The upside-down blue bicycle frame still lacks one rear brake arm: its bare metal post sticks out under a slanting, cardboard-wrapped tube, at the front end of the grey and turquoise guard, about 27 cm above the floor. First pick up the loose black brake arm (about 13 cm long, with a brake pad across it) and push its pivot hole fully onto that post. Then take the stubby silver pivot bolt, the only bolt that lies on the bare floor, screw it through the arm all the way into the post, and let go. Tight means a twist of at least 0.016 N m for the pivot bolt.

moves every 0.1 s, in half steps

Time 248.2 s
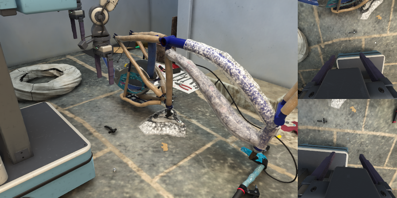C529 R456604475500600500565500424080e490476485 L410585562500600500565500424080e413448563

L500500500500500500492
R515490504502500496500 L513510501503480500500
R538476512503500490500 L534524500505450504484
R564460521504500482500 L552536497508422504500
R582450525505500477500 L561542496505406504500
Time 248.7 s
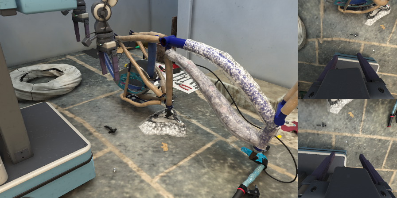C529 R463599477506600502565497424080e488471485 L416589561498600503585504447064e417451560

R590444526509500474500 L563542495504400502493
R590444526509500474500 L565542495500394497500
R582448525508500477500 L565540495498390497493
R570458522506500478500 L567540494495388493500
R552468517506500484500 L565538495493392493494
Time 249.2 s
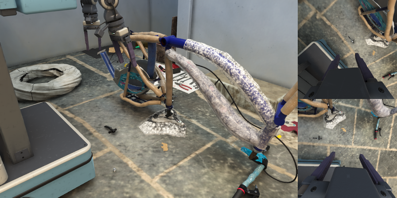C529 R480589482524597507564490424080e483456483 L429598560498600500597502524044e423461558

R529482509 L561534496491402491500
L552528497491418491500
L536518499494446492500
hold
R500500500
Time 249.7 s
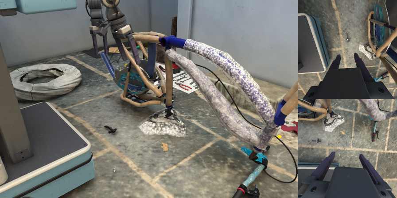C529 R483587483526596508563489423080e482454482 L437603559503600495576501565044e426467559

hold
hold
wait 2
L500500500500500500500
R500504500 L500502500
R500508500e498510501 L500508500e500510500
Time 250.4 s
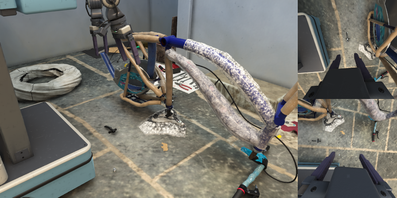C529 R483587483526596508563489423080e482454482 L438603560503600495576500565044e426467559

R500518500e498516501 L500518500e500518500
R500526500e498524501 L500526500e500526500
R500532500e498532501 L500534500e500534500
R500540500e498540501 L500540500e500540500
R500548500e500548500 L500550500e500550500
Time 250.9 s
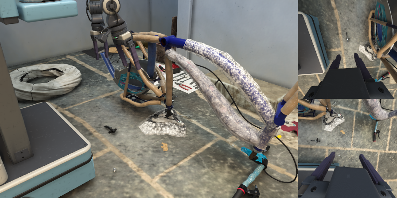C529 R483594483526596508563489423080e482460482 L438610560503600495576500565044e426473559

R500556500e501556502 L500556500e500556500
R500562500e504564502 L500562500e503562500
R500566500e507568503 L500566500e504566502
R500560500e504562502 L500560500e503560500
R500554500e501554502 L500554500e500554500
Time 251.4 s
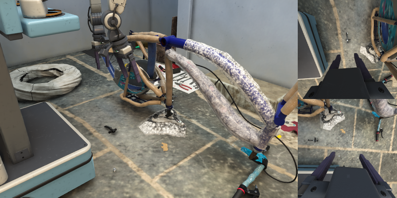C529 R483607483526596508563489423080e483474483 L438623560503600495576501565044e426486559

R500550500e498550501 L500550500e500550500
R500550500e498550501 L500550500e500550500
R500552500e500552500 L500552500e500552500
R500554500e501554502 L500552500e500554500
R500552500e500552500 L500552500e500552500
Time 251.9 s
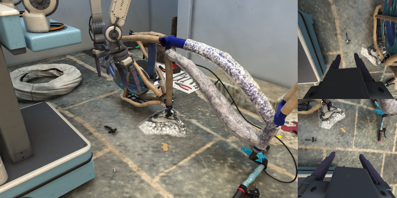C529 R483619483526596508563489423080e483485483 L438635560503600495576500565044e426497559

R500552500e500554500 L500552500e500552500
R500550500e500550500 L500552500e500552500
R500550500e500550500 L500550500e500550500
R500550500e500550500 L499550498e500550500
R500550500e498550501 L500548500e500548500
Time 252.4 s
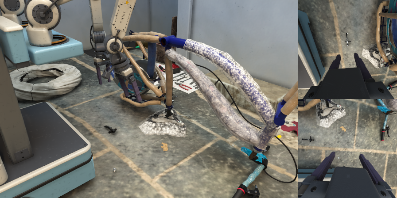C529 R483630483526596508563489423080e483496483 L438646559503600495576500565044e426508559

R500550500e498550501 L500550500e500550500
R500550500e498548501 L500548500e500550500
R500552500e500552500 L498552501e500554500
R500552500e500552500 L500552500e500552500
R500552500e500552500 L500552500e500552500
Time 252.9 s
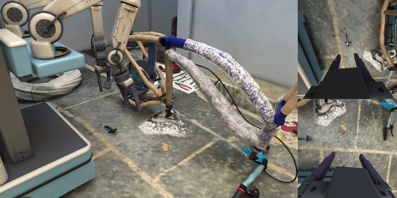C529 R483641483526596508563489423080e483507483 L438657560503600495576500565044e426519559

R500550500e498550501 L500550500e500550500
R500552500e500552500 L500552500e500554500
R500552500e500552500 L500552500e500552500
R500550500e500550500 L500552500e500552500
R500548500e498548501 L500548500e500550500
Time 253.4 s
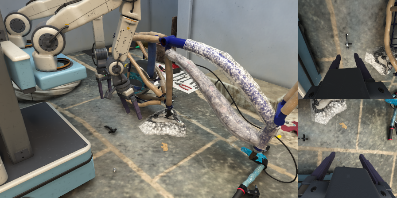C529 R483652483526596508563489423080e483518483 L438668560503600495576500565044e426530559

R500550500e500550500 L500550500e500550500
R500552500e501554502 L500552500e500552500
R500552500e500552500 L500550500e500552500
R500552500e500554500 L500554500e500554500
R500552500e500552500 L500552500e500552500
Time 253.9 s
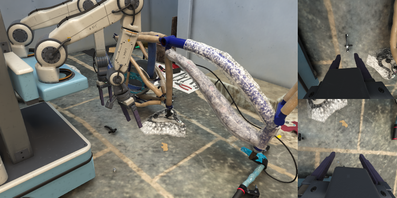C529 R483663483526596508563489423080e483529483 L438679560503600495576500565044e426541559

R500550500e500550500 L500552500e500552500
R500548500e500548500 L500548500e500548500
R500548500e500550500 L500548500e500548500
R500548500e500550500 L500548500e500548500
R500548500e500548500 L500548500e500548500
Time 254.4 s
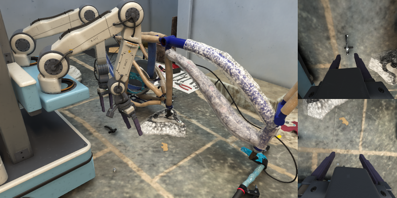C529 R483674483526596508563489423080e483540483 L438690559503600495576500565044e426552559

R500548500e498548501 L500546500e500548500
R500548500e498548501 L500548500e500548500
R500548500e498548501 L500548500e500548500
R500544500e497544500 L500544500e497544500
R500538500e493536497 L500538500e496538498
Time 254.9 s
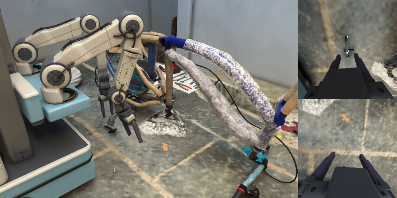C529 R483684483526596508563489423080e482550483 L438700559503600495576500565044e426562559

R499528498e493528497 L500528500e496530498
R499520498e494520499 L500520500e497522500
R500512500 L500512500
L500506500
hold
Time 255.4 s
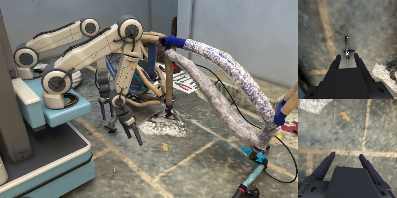C529 R483687483526596508563489423080e481554482 L438703559503600495576500565044e426567559

hold
R500502500 L500502500
R500510500e500510500 L500512500e500512500
R500524500e500524500 L500524500e500524500
R500532500e500532500 L500532500e500532500
R500528500e498528501 L500528500e500528500
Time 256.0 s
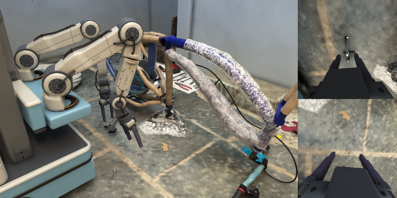C529 R483690483526596508563489423080e482557482 L438706559503600495576501565044e426570559

L500514500
hold
hold
hold
L500520497500500500493
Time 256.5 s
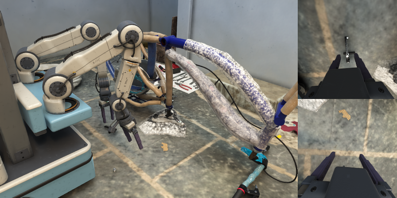C529 R483692483526596508563489423080e481559482 L438708559503600495576500565044e426572559

L500536497500500500488
L499550496
L500548497500500497496
Re500500500 L502546496
L500542497500500497496
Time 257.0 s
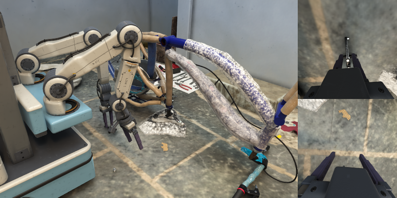C529 R483692483526596508563489423080e481559482 L438717559503600495576501565024e428580559

L502540499
L502548499
L502526499
hold
hold
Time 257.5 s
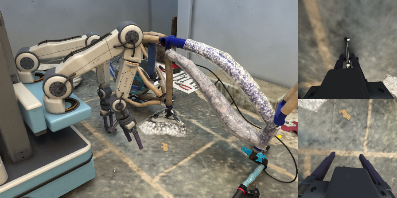C529 R483692483526596508563489423080e481559482 L438723558503600495576501565024e430587559

L503500500502500499476
hold
hold
L500500500
hold
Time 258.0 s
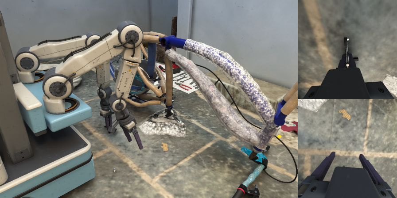C529 R483692483526596508563489423080e481559482 L438723558504600496576500565008e430587559

hold
hold
hold
L500472500
L503444500502508499500
L511424505511534502500
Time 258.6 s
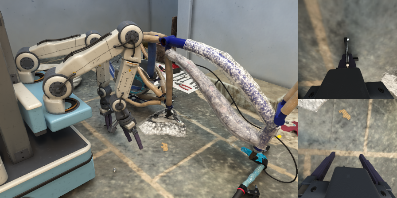C529 R483692483526596508563489423080e481559482 L438719558504600496577499564008e429583559

L519428509519564509500
L525444511528588515500
L529458513533600518500
L533468516536606523500
L537468518540606525500
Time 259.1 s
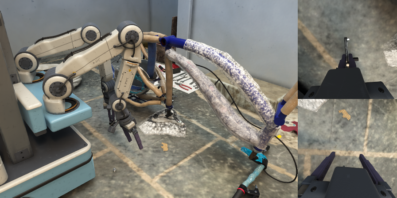C529 R483692483526596508563489423080e481559482 L443708561497599515600501508008e429573548

L537468518543604529500
L540468518544602530500
L540468518548600532500
L542468517549600534500
L544464517553598536500
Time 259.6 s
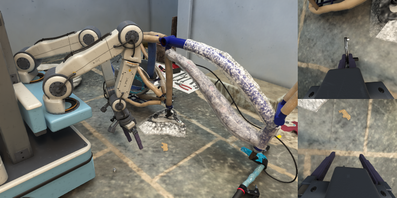C529 R483692483526596508563489423080e481559482 L451701565500587549575532442008e431575533

L546464516556594536500
L546462516560592539500
L548460515562590539500
L551460513565588539500
L551458510568584540500
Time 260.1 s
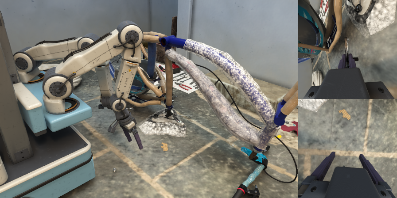C529 R483692483526596508563489423080e481559482 L462693568522562575513574434008e433581522

L555456508572580539500
L556454506577578539500
L561452506580576536500
L563450506584572531500
L571448510586566524500
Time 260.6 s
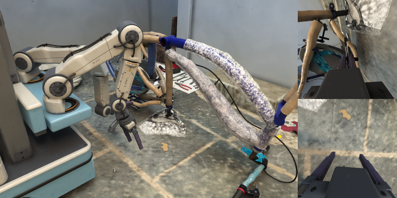C529 R483692483526596508563489423080e481559482 L474683570555528578464593492008e434592520

L577448514582558515500
L579458527565542508500
L575472540543526501500
L569486549
L561492547
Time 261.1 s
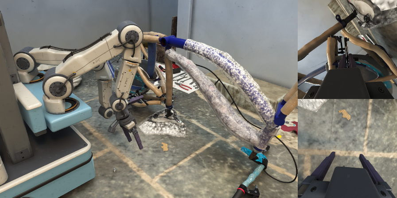C529 R483692483526596508563489423080e481559482 L490675576576500565463582543008e435602534

L547490535
L532488521
L519490509
hold
hold
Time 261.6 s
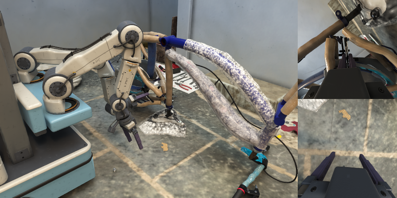C529 R483692483526596508563489423080e481559482 L497674580576500565463582543008e435601538

hold
L500498500
L503496498
L506494498500502500500
L507492495
L507490495
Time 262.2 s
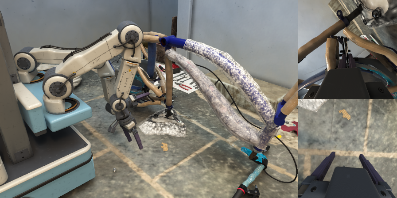C529 R483692483526596508563489423080e481559482 L498673580576500564463582543008e435601538

L504490495
L502492496
L502494496
L503492498
L505490497
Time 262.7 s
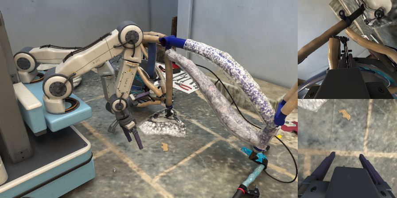C529 R483692483526596508563489423080e481559482 L499671579577500564463582544008e435599537

L504488495
L505488494
L505488494
L505488494
L505488494
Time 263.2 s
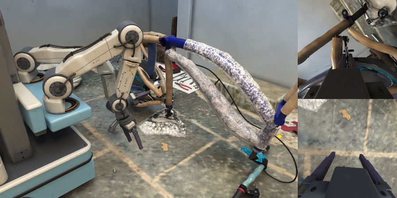C529 R483692483526596508563489423080e481559482 L500669578576500564463582543008e435597536

L505488494
L507486493
L509482491502500499500
L510480490
L500498500502500499500
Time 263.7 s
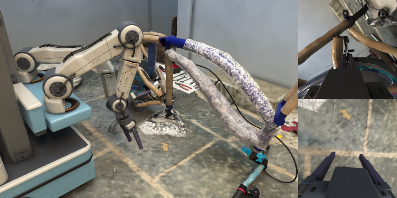C529 R483692483526596508563489423080e481559482 L500668577576502565462582543008e435596535

hold
L501498502
hold
hold
L502498499
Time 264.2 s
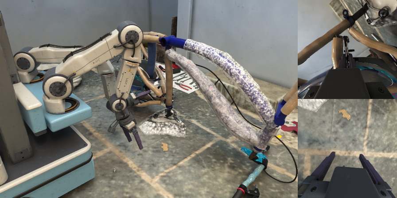C529 R483692483526596508563489423080e482559482 L500668578576501565462582543008e435596535

L502498499502502499510
L503498500
hold
hold
L495500496
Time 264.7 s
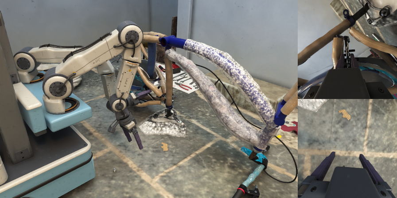C529 R483692483526596508563489423080e481559482 L500668578577500564463582544018e435597536

L476500480
L456502460
L443506440500508507500
L441514424503520518503
L450528403507546537500
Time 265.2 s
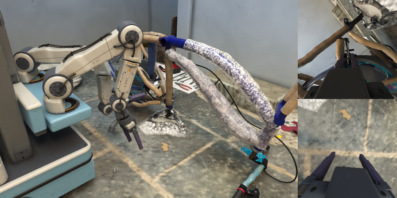C529 R483692483526596508563489423080e481559482 L491670567581504559461579547021e435594530

L458546380509570550500
L461556363510588555500
L460560354508594549504
L458560348508598539500
L454556346506602525500
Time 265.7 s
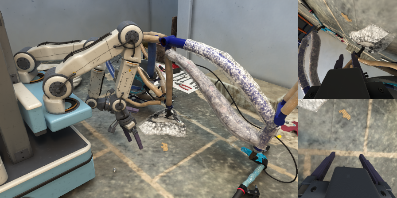C529 R483692483526596508563489423080e482559482 L482681537594533502476563574025e434587535

L451554346507604513500
L448552348507606500504
L447546351510610486500
L445544358513612473500
L443542366515610462500
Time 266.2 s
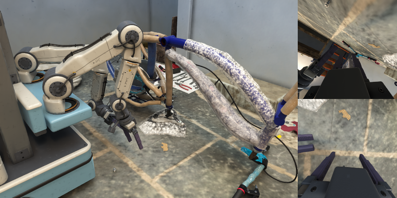C529 R483692483526596508563489423080e481559482 L471691505571531438540555573029e434597546

L444540378519606454503
L446538391520604446500
L449536401523602442500
L452536412523598439500
L457536423521590440500
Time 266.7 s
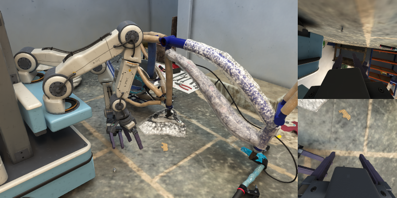C529 R483692483526596508563489423080e481559482 L460699483521525406595518526032e434610542

L466542443518568453500
L477542465512544469500
L488532484507522485500
hold
hold
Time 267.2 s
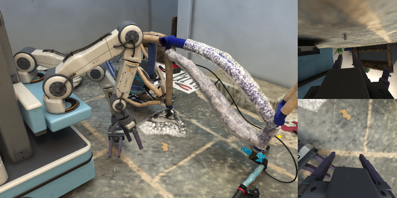C529 R483692483526596508563489423080e481559482 L456706477500530405600499500032e434617536

hold
L500502497500498500497
L500518486
L497536472498498501497
L498548467
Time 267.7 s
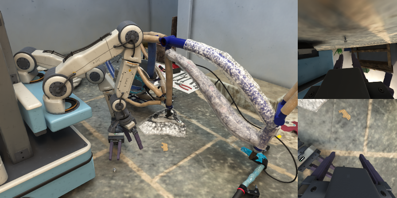C529 R483692483526596508563489423080e481559482 L456710474501530404600500501026e433620535

L497550472498498501496
L500548483
L500542493
L500532497
L500520500
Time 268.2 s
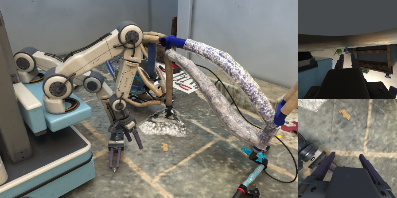C529 R483692483526596508563489423080e481559482 L456718471501529404600500501022e430631532

hold
L500502500500500500497
hold
L500500500500500500481
hold
